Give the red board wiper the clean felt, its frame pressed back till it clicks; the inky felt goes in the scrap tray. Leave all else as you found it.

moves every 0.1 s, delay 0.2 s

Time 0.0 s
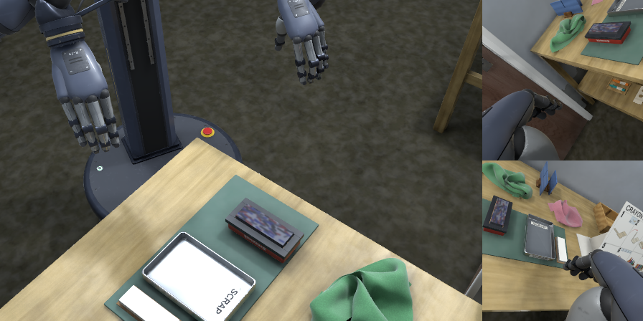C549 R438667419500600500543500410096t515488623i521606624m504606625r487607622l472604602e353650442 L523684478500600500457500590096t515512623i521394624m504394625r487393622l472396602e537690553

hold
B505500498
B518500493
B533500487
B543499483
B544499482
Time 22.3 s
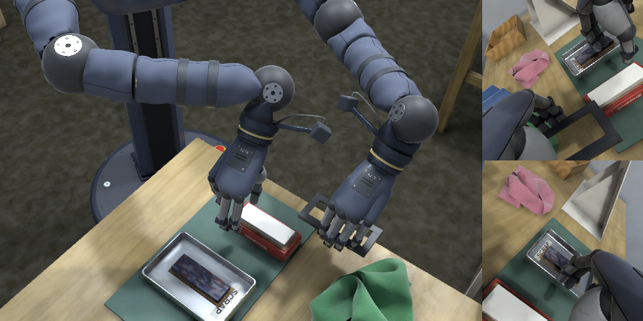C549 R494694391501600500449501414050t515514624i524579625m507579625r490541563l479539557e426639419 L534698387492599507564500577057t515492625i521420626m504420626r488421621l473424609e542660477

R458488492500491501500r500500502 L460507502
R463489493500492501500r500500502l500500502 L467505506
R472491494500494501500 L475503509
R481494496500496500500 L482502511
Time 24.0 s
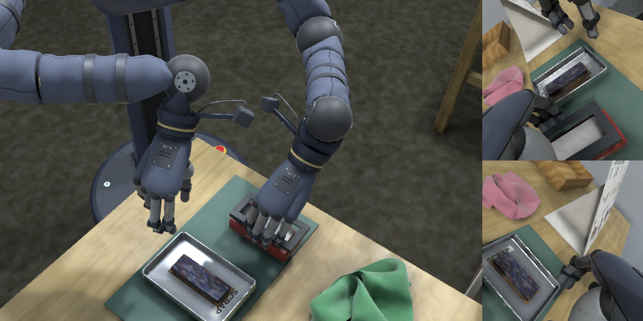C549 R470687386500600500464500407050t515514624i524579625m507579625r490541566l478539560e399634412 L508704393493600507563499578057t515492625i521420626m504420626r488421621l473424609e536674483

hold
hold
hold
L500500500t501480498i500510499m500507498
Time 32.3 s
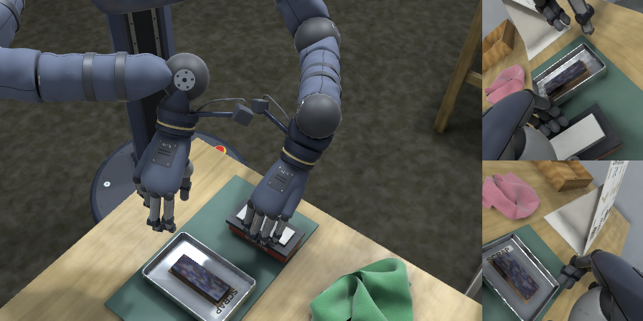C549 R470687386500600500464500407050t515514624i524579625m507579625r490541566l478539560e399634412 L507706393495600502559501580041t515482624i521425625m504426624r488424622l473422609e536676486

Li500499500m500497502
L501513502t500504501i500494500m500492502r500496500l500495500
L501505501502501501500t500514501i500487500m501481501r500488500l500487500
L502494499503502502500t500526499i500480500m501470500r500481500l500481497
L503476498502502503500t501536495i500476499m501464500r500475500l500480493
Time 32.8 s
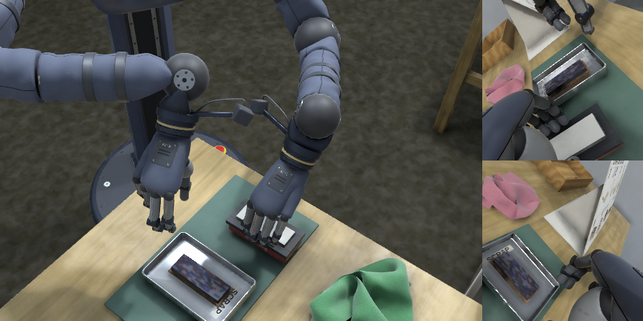C549 R470687386500600500464500407050t515514624i524579625m507579625r490541566l478539560e399635412 L507706393496600503560500580047t515484625i521419625m504424625r488419622l472416610e536676485

L504459498501501503500t500522496i500482498m500475497r500483500l500487494
L505451499t500508498m499493499r500490499
R500499501 L506452500t500498501m499503500r500496499
L506460500i500499500
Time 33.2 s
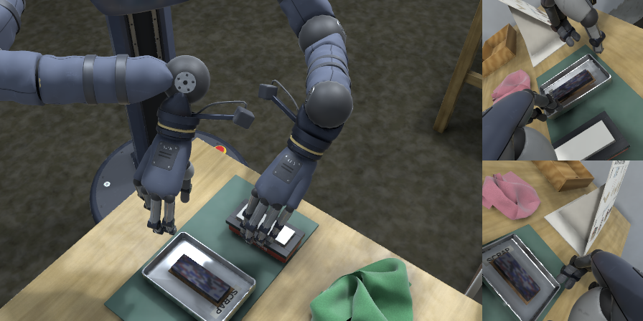C549 R470687386500600500464500407050t515514624i524579625m507579625r490541566l478539560e399634412 L509691393492600505561501579096t515516621i521395624m504388624r487396622l472397603e539670481

L504472499t500498501m500503501
L502485499
L500494500
L500499501
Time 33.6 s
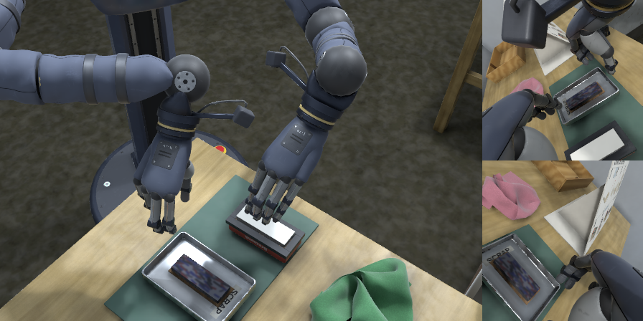C549 R470687386500600500464500407050t515514624i524579625m507579625r490541566l478539560e399634412 L511679392492600505561501579096t515513623i521394624m504393625r487393621l472396602e540665478

hold
hold
L500500500
hold
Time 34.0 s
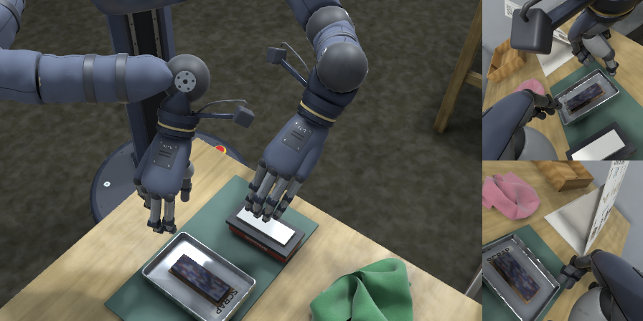C549 R470687386500600500464500407050t515514624i524579625m507579625r490541566l478539560e399634412 L511678393492600505561501579096t515512623i521394624m504393625r487393621l472396602e540664478

hold
hold
hold
hold
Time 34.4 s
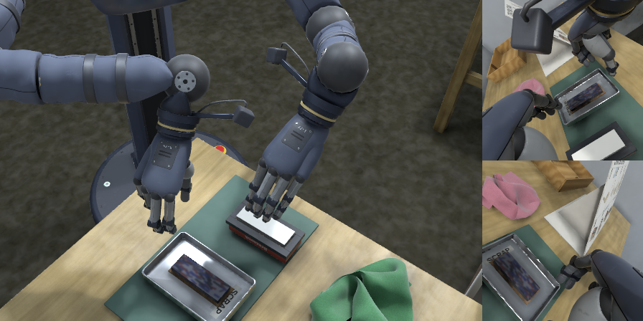C549 R470687386500600500464500407050t515514624i524579625m507579625r490541566l478539560e399634412 L511678393492600505561501579096t515512623i521394624m504393625r487393621l472396602e540664478

hold
hold
hold
hold
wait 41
done
